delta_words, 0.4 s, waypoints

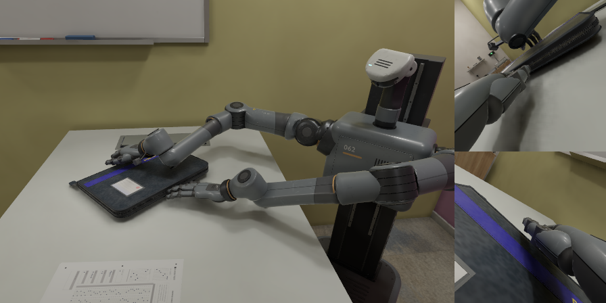R -353 595 955, -24 96 15, -82 -28 49, 0, tips 67 95 79, 27 82 105, 6 85 111, -16 79 105. L -81 624 783, -34 93 12, 90 36 -25, 27, tips 58 -103 74, 33 -141 99, 6 -152 101, -22 -144 97. Camera 1349, 1 47 88, 100 -2 0

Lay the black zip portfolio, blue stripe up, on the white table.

R left 5 down 13 near 17 ccw 1 tipleft 1t500500500i498479490m500499500r500500500 L left 4 down 15 away 4 tipnear 3 cw 3 tipright 2 open 5t500500500i500494492m500495495r500500500
